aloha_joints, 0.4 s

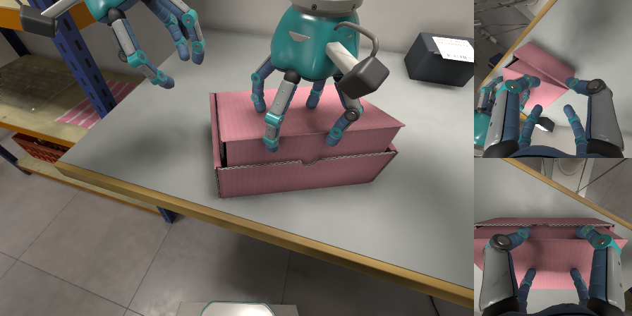R joints 85 32 -95 104 85 -68 36, 372 -68 899, -3 0 -100, 60 80 -2, 89, tips 0 -51 123, 52 0 124, 0 51 123, -51 0 123. L joints 73 49 -80 102 97 -55 -36, 433 92 940, -5 -44 -89, 11 89 -45, 54, tips 0 34 123, 34 0 123, 0 -34 123, -34 0 123. Torso joints 502. Base. Head 1 51. Camera 152 2 1090, 63 1 -78, 2 -100 0
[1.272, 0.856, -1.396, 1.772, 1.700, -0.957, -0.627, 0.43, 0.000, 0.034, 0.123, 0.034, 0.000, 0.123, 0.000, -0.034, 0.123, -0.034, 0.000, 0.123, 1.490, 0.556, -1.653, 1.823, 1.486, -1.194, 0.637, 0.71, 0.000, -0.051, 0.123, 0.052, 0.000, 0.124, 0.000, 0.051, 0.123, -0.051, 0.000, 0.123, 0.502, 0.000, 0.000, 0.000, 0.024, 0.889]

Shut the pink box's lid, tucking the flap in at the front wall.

[1.272, 0.857, -1.397, 1.774, 1.699, -0.956, -0.627, 0.44, 0.000, 0.033, 0.123, 0.034, 0.000, 0.123, 0.000, -0.034, 0.123, -0.034, 0.000, 0.123, 1.429, 0.506, -1.650, 1.686, 1.600, -1.221, 0.499, 0.58, 0.000, -0.049, 0.123, 0.050, 0.000, 0.123, 0.000, 0.049, 0.124, -0.050, 0.000, 0.124, 0.502, 0.000, 0.000, 0.000, 0.024, 0.889]
